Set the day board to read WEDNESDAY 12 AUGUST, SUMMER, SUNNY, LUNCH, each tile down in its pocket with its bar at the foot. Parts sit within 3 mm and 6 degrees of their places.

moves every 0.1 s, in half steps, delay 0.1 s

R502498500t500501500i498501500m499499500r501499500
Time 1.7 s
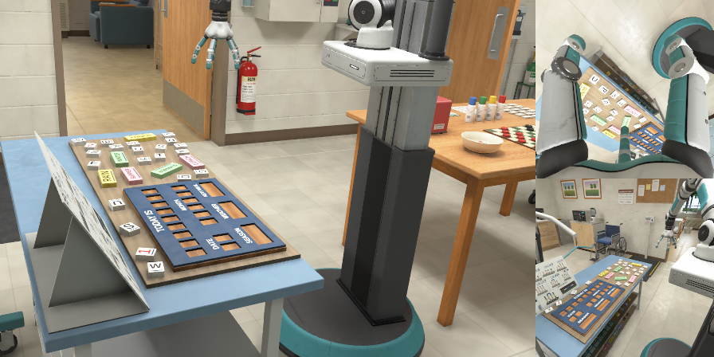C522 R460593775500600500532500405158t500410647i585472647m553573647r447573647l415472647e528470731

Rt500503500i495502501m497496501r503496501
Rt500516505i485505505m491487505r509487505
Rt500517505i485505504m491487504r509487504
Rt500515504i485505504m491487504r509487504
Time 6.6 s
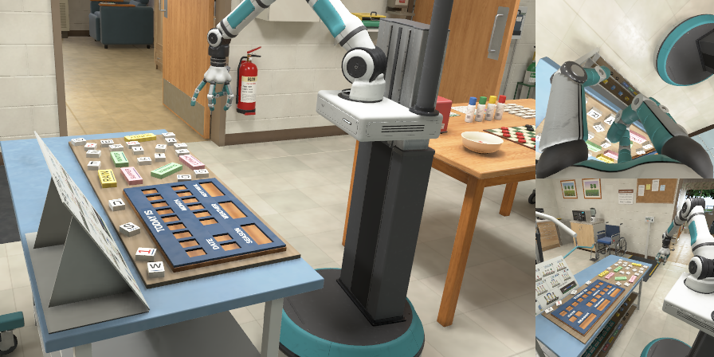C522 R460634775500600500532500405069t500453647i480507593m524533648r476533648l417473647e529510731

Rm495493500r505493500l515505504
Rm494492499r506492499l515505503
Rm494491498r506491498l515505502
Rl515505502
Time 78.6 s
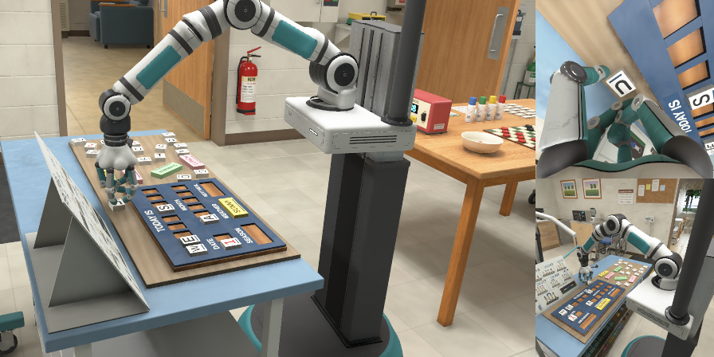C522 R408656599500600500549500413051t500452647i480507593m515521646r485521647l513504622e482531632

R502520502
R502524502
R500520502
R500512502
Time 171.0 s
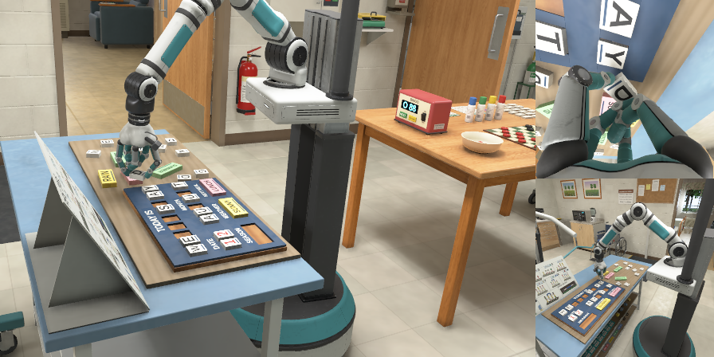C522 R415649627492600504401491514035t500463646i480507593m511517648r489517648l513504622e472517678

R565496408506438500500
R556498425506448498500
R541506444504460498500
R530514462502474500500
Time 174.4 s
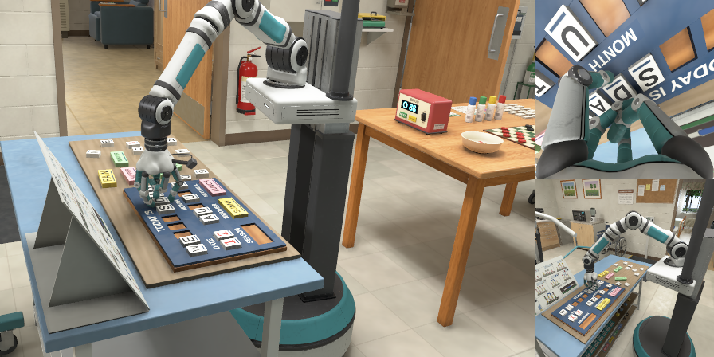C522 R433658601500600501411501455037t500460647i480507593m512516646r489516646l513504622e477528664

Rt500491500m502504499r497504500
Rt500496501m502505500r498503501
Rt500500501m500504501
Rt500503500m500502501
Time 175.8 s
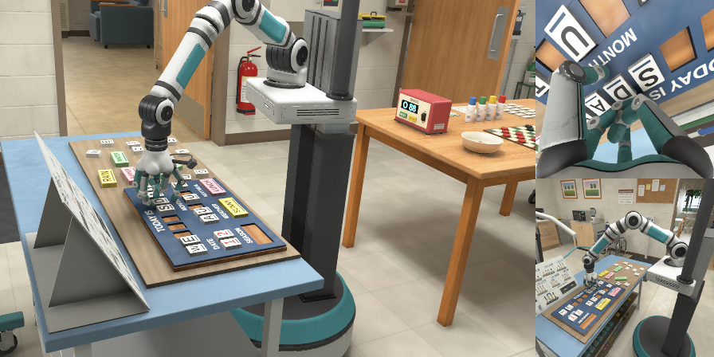C522 R434658601500600501411500455052t500452647i480507593m515521647r484522647l513504622e477528664

Rm500501500r501498500
Rr501499500
Rm499502500
hold
R500494504
R500484504m500501500
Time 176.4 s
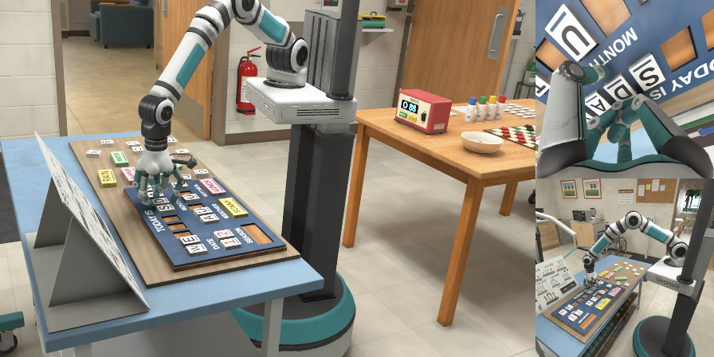C522 R433658601500600501411501455051t500452647i480507593m514522647r485521647l513504622e477528664

R493472514m501500500
R484462535t500501500m501499500
R467468562
R453482591500502500500
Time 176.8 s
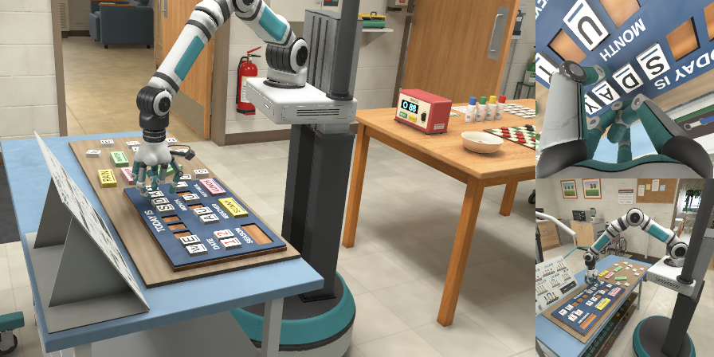C522 R431652606500600500411500455051t500452647i480507593m515522647r485521647l513504622e477524667

R442494607
R440498613500502500500
R440498615
R440498615500502500500
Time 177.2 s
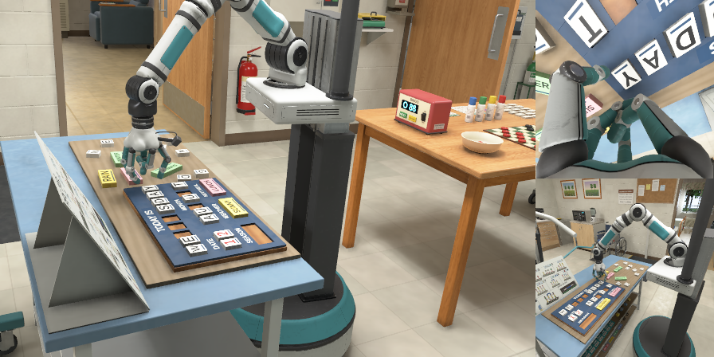C522 R417651631501600500410500456051t500452647i480507593m515521647r485521647l513504622e470517681

R438498616
R438498616
R438498616502502502500
R440498613
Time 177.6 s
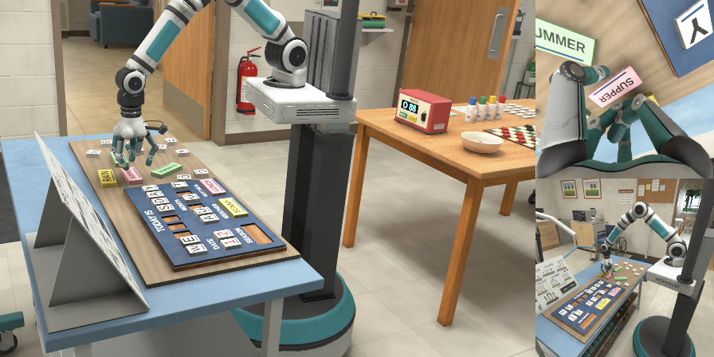C522 R405651652501600499410500457051t500452647i480507593m515521647r485521647l513504622e465515690

R440498615500502500500
R440498615500502500500
R438498616
R438498614502502502500
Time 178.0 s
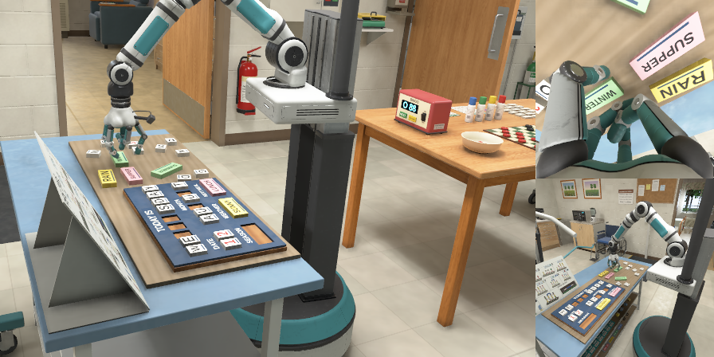C522 R392651677501600499409500458051t500452647i480507593m515521647r485521647l513504622e458515702

R438498614
R440498615500502500500
R442498613500502500500
R444498607
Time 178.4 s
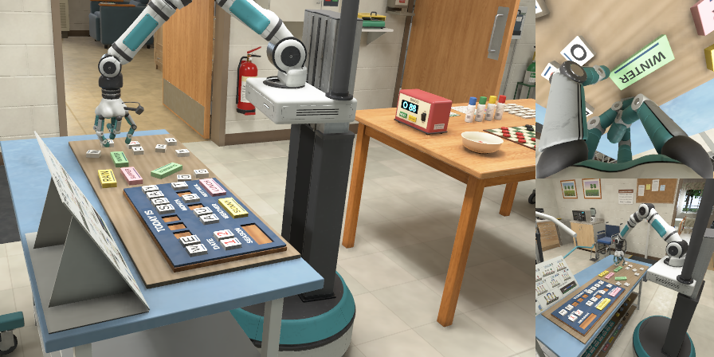C522 R377651704501600499409500459051t500452647i480507593m515521647r485521647l513504622e451519716

R449502597502502502500
R456504582
R467510564
R476518545500502500500
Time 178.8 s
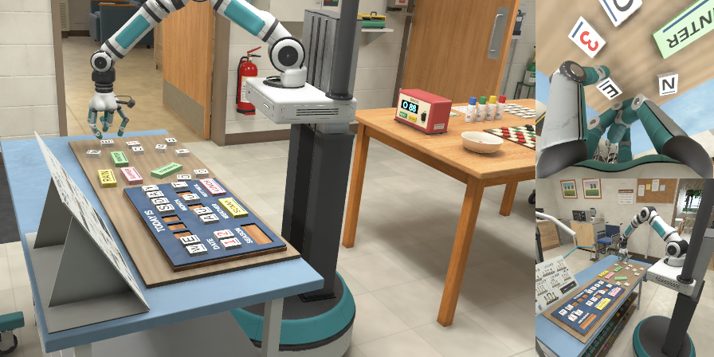C522 R367653722500600500408500460051t500452647i480507593m515521647r485521647l513504622e446525725

R485520527
R495514514
R498504506
hold
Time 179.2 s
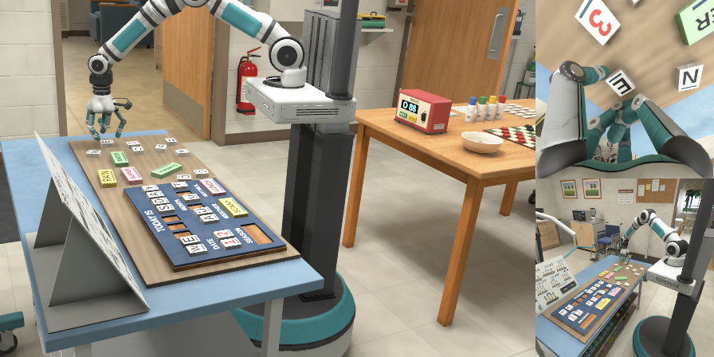C522 R365656726501600500408500461051t500452647i480507593m515521647r485521647l513504622e444528727

R502498500
hold
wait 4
R502498498
hold
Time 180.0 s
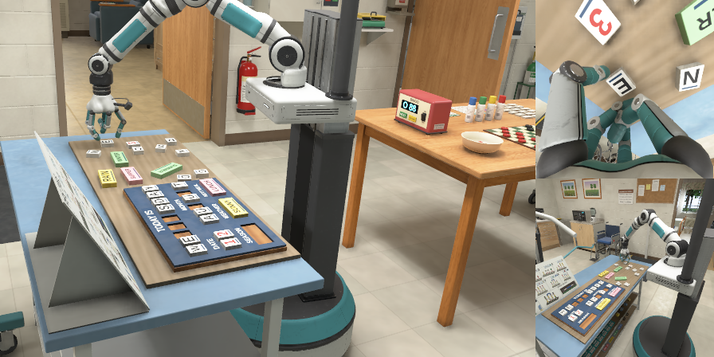C522 R365656726500600500408500461051t500452647i480507593m515521647r485521647l513504622e444528727

hold
hold
R502510502
R502522502
R502526500
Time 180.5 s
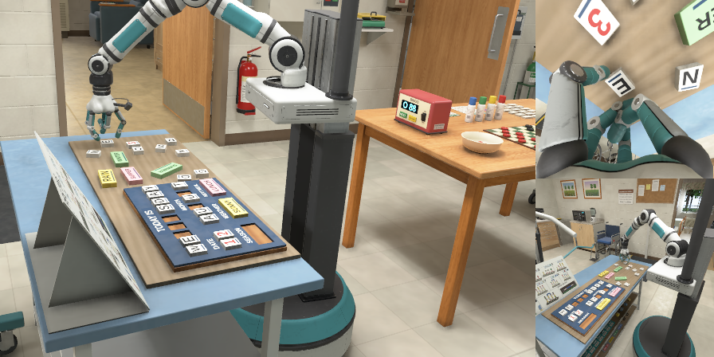C522 R365657725500600500408500461051t500452647i480507593m515521647r485521647l513504622e443530727

R502520500
R502510500
R500502502
hold
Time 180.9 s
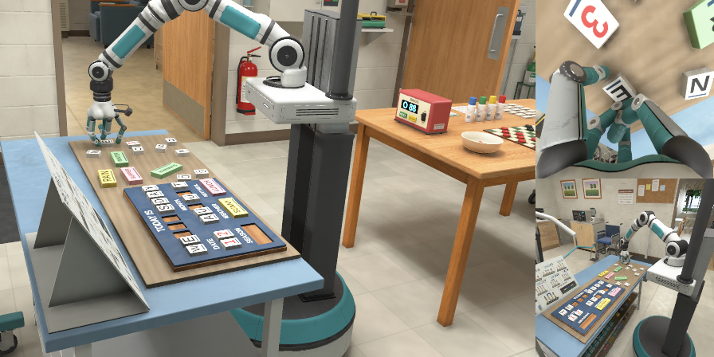C522 R365661725500600500408500461051t500452647i480507593m515521647r485521647l513504622e442532726

hold
R502498500
hold
Rt500510500m498497500r502497500
hold
Rt500508500m498497500r503497500
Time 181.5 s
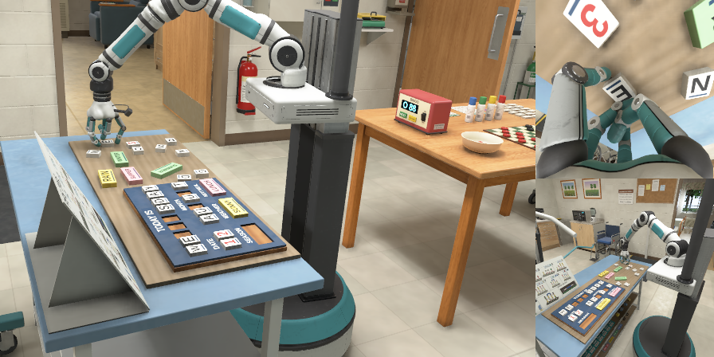C522 R365661725500600500408500461043t500460647i480507593m514520647r486519647l513504622e442532726

Rm498497500r503497500
Rt500502500m498496500r503496500
Rt500504499m497496500
Rt500506498r502496500
Rt500508496m497496499r502495499
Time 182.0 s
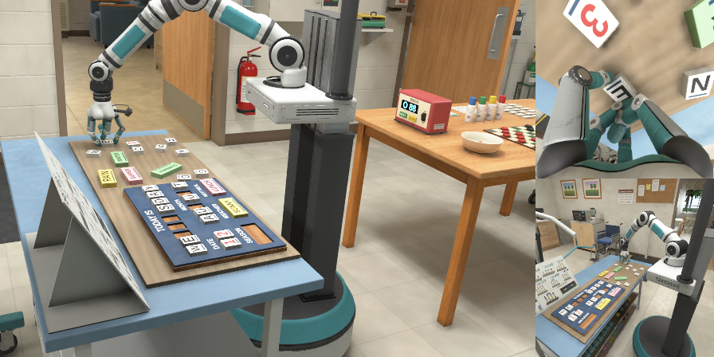C522 R365661725500600500408500461038t500462647i480507593m512517647r488517648l513504622e442532726

Rt500508496m497494498r502493498
Rt500509496m497492497r503491496
Rt500510497m497491496r502491496
Rm498491496
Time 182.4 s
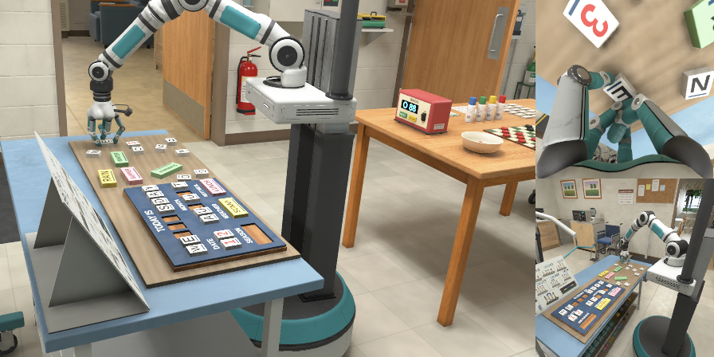C522 R365661725500600500408500461036t500463646i480507593m511517648r488517648l513504622e442532726

hold
R502496500
R502486500
R504474496
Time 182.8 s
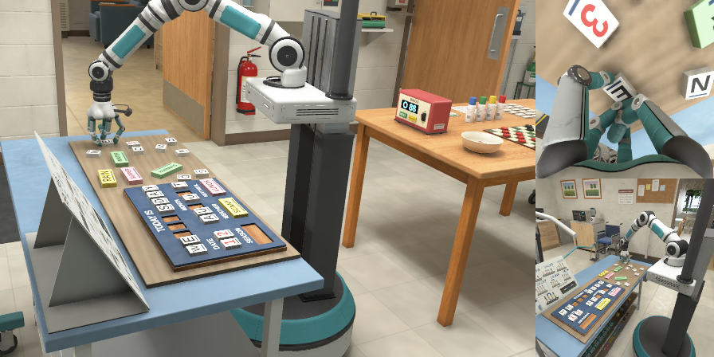C522 R365661725500600500408500461035t500463646i480507593m511516648r488516648l513504622e442531726

R515454475
R531442448
R546450417502500502500
R558472395502498502500
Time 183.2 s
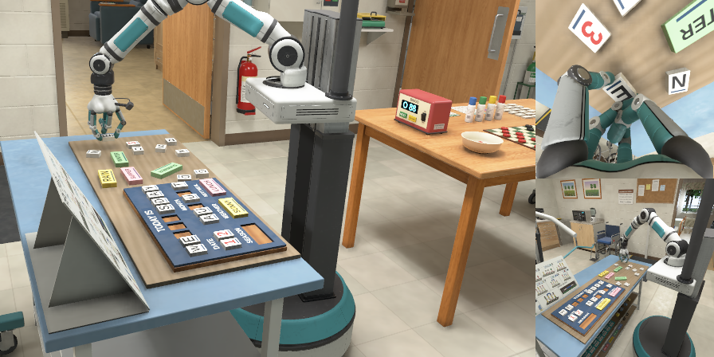C522 R368653720500600500408500461035t500463646i480507593m511516648r488516648l513504622e446524724

R566488384500498502500
R568496382500498502500
R568498382500498502500
R566498382500498502500
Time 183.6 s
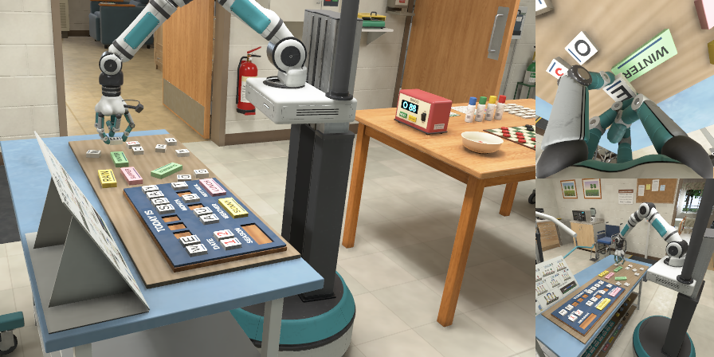C522 R381649696498600501408499460035t500463646i480507593m511516648r488516648l513504622e454516712

R566498382500498502500
R566498382500498502500
R566498382
R566498382500500502500
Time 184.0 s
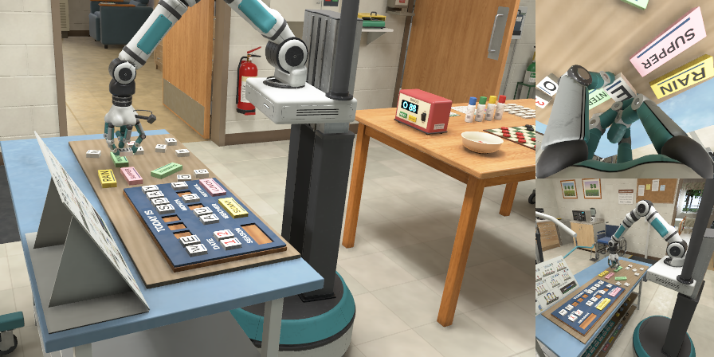C522 R396649667496600502409497458035t500463646i480507593m511516648r488516648l513504622e463513696

R568498384500498502500
R566498384500498502500
R566498384500498502500
R566498382
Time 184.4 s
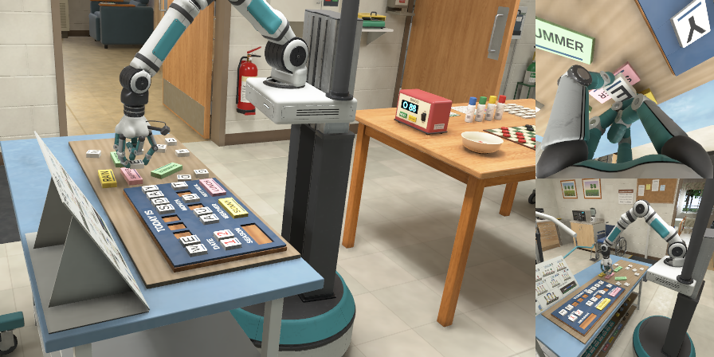C522 R409649645494600503409496458035t500463646i480507593m511516648r488516648l513504622e468514687

R566498384500498502500
R566498384
R566498384498498502500
R566498384498498502500
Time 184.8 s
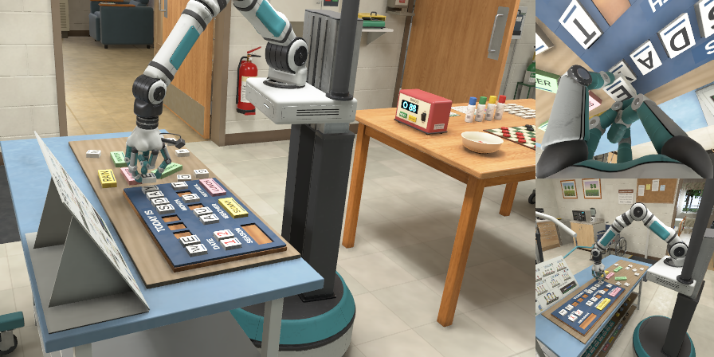C522 R423649619493600504410495457035t500463646i480507593m511516648r488516648l513504622e476518674

R564498386500498502500
R562498392500498502500
R555498405500498502500
R546498421
